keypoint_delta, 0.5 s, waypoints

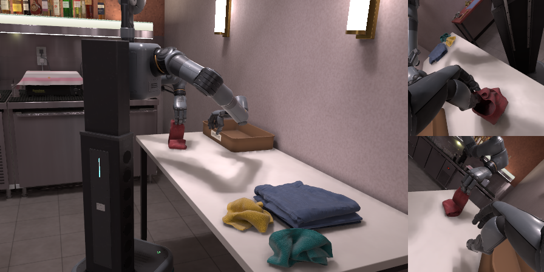R 72 430 1812, -18 95 25, -54 -31 78, 38, tips 17 20 124, 26 74 125, 6 74 125, -15 74 121. L -126 421 1923, -2 99 11, -22 -11 97, 0, tips 17 -42 122, 25 -58 125, 6 -59 124, -13 -54 121. Base. Camera 1367, 1 25 97, 100 -4 0

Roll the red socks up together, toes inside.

R500500500503502496498499503t500501500i500500500m500500500r500500500 L502487494500499501499499500t502487495i499511496m500504498r500499500 B500500500
